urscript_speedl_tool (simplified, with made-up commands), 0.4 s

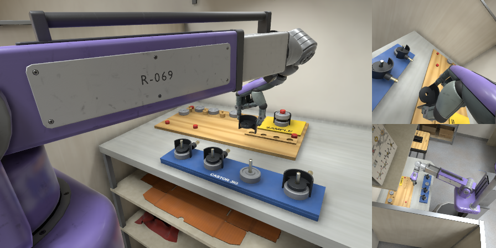R 170 253 619, 1 100 1, -69 0 73, 28, tips 15 12 123, 15 78 123, 7 32 72, -8 28 65, -17 31 57. Base. Camera 365, -3 39 92, 100 7 0

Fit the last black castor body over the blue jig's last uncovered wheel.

speedl(in_tool([0.215, -0.133, -0.001, -0.02, 0.00, -0.28]), a=5)
rq_move(221)
set_thumb([0.000, 0.000, 0.000])
set_index([0.000, 0.000, 0.000])
set_middle([0.000, 0.002, -0.004])
set_ring([0.000, 0.002, -0.003])
set_little([0.000, 0.000, 0.000])
set_base([0.000, 0.000, 0.000])
